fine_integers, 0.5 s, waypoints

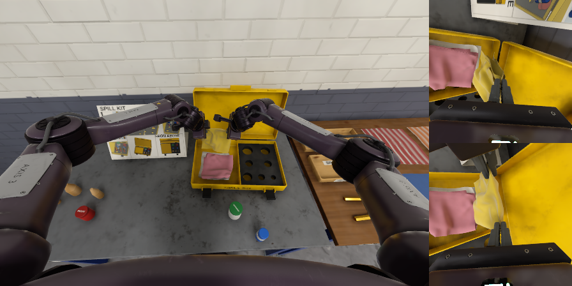R 669 -69 210, 50 17 -85, 86 -13 49, 2. L 672 46 211, 50 -21 -84, 87 8 49, 3. Base. Head 0 52. Camera 134 0 797, 62 0 -79, 0 -100 0
66942,-6930,21039,20735,19135,7479,234,67237,4557,21131,18109,18665,2802,328,0,0,0,-3,8990

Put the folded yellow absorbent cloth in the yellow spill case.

62578,-6772,16329,21000,19427,7161,0,62876,4608,16383,18307,18887,2484,0,0,15,2,0,8989
